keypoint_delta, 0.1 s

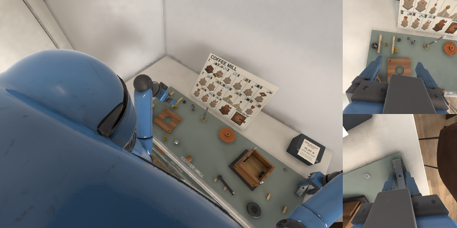R 640 772 80, 0 100 0, 60 0 -80, 34. L -18 602 498, 42 82 39, 68 0 -74, 94. Base. Camera 807, 0 84 54, 100 0 0

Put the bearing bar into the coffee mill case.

R500510500500501500500501500 B500500500
